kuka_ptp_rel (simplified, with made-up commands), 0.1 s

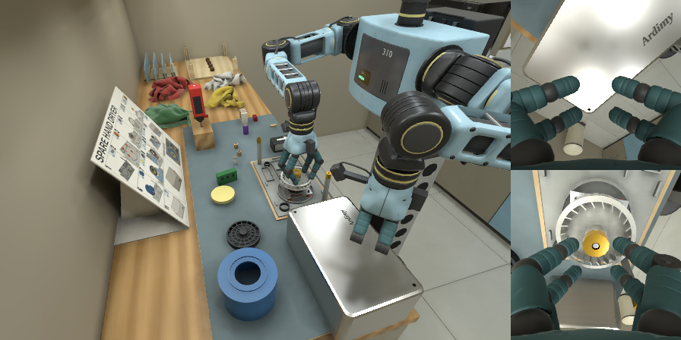R joints 83 -1 -89 85 -96 85 78, 387 124 958, -1 9 -100, -99 -16 0, 35, tips 18 -25 131, 19 26 131, -19 25 131, -19 -25 131. L joints 120 91 -110 115 -86 99 -114, 382 415 1043, 0 -1 -100, -74 -67 0, 28, tips 19 22 110, 19 -22 109, -19 -22 109, -19 22 109. Torso joints 724. Base. Camera 655 659 1440, -20 -76 -62, -96 28 -3

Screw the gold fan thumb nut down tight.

R: PTP_REL {A1 0.14, A2 -0.23, A3 -0.12, A4 -0.44, A5 0.98, A6 0.70, A7 -11.93}
R: GRIP(35.2)
L: GRIP(27.8)
